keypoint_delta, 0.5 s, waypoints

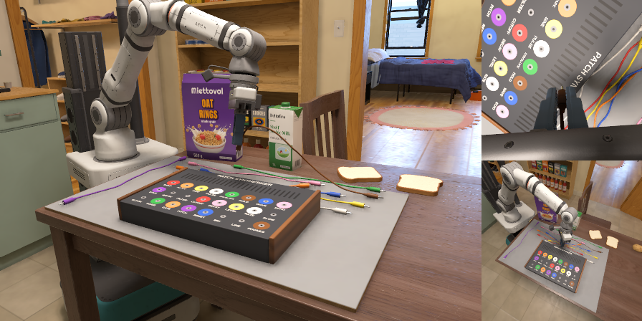R -15 228 885, -14 97 -21, -17 18 97, 10. Base. Camera 392, -1 30 95, 100 3 0

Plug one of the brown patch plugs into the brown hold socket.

R426521439620482499640477479 B500500500
